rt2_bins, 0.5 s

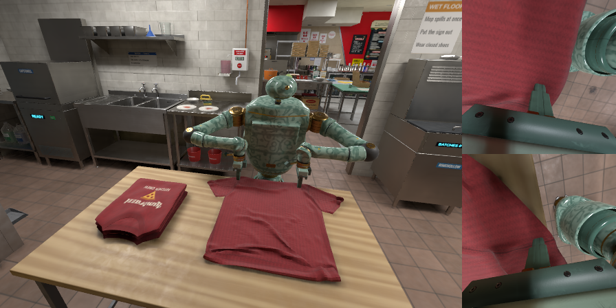R 334 -181 814, 0 1 -100, -100 -1 0, 0. L 335 162 814, 1 1 -100, -100 -1 -1, 0. Base. Camera 1360 -25 1467, -88 -17 -43, -20 98 2

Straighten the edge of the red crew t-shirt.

0 129 128 142 128 128 128 220 129 129 142 127 128 128 220 128 128 128
